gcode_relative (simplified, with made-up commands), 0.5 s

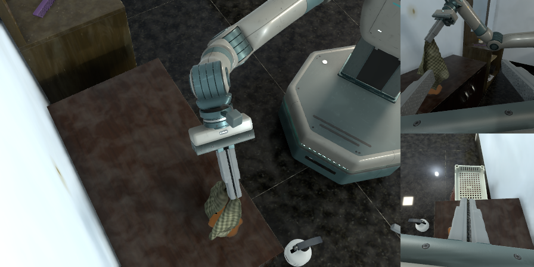R 825 -157 797, 42 55 -72, 79 -61 0, 3. L 630 177 807, 4 -100 -7, -98 -5 21, 128. Camera 1133 -57 1664, -40 -25 -88, -55 83 1

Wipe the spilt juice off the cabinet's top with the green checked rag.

T1 G91 G1 X-0.3 Y-0.2 Z-107.2 A-1.4 B1.2 C-0.2 S0.5
T2 G91 G1 X0.0 Y-0.3 Z0.1
